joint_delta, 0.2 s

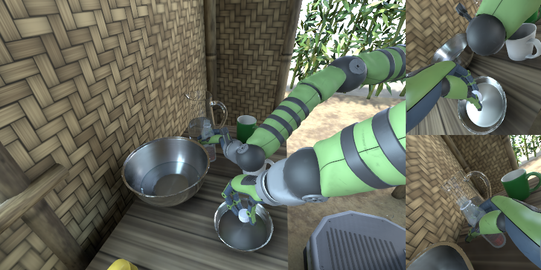R joints -22 98 25 41 61 -89 14, 840 74 82, 90 -10 -42, -11 -99 0, 19, tips 15 26 148, 23 63 144, 6 58 144. L joints 30 37 16 111 -10 2 -43, 630 317 73, 0 0 -100, -89 45 0, 27, tips 15 -21 147, 23 -63 144, 6 -64 144. Torso joints 513. Camera 616 634 528, 28 -77 -56, -95 -31 -5

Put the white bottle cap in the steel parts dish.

R500500500500500500500485t501511499i499491497m500497499 L498500499500500500501485t500491500i499506498m500504498
